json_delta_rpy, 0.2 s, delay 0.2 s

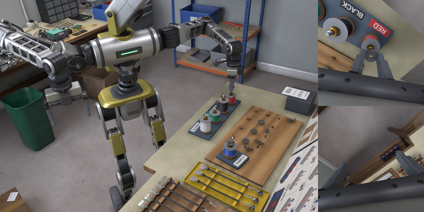R 352 -305 292, 0 0 -100, 0 100 0, 110. L 207 478 110, 0 0 -100, -76 65 0, 27. Base. Camera 1229 -304 868, -77 29 -56, 39 92 -7

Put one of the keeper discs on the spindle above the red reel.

{"left": {"position": {"x": -0.3, "y": -0.3, "z": -0.7}, "grip": 0.00}}
